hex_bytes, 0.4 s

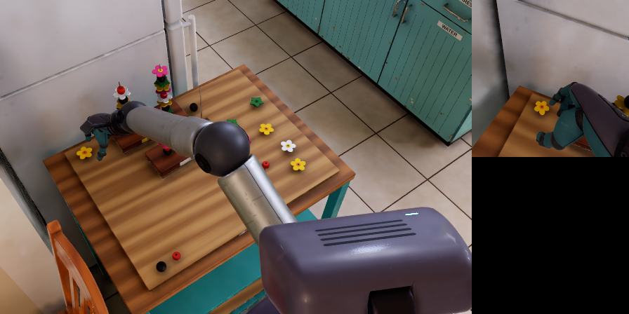R -359 1046 789, -33 93 -18, -55 -3 83, 38, tips 15 11 125, 15 83 126, 6 43 74, -10 40 66, -22 39 59. Base. Camera 1141, 2 81 59, 100 -2 0

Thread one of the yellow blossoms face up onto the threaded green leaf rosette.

7F598A99F8188037BD9C1800800800800800800800800800800800800800800800800800800
